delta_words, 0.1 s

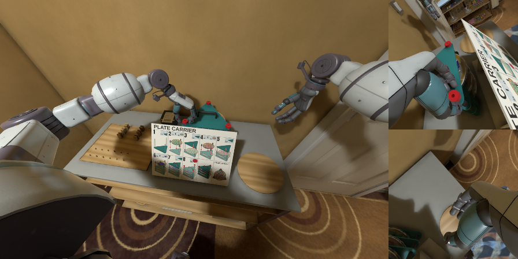R 422 417 506, -71 70 -8, 70 71 4, 44, tips 22 26 153, 30 90 154, 6 90 154. L -49 480 542, -2 100 -2, -100 -2 -4, 38, tips 21 -26 153, 30 -85 155, 5 -84 154. Base. Head 22 46. Camera 707, 0 72 70, 100 0 0

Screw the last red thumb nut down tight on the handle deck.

R right 0 close 1t500500500i500500500m500501500 L close 1t500498500i500498500m500499500 B500500500
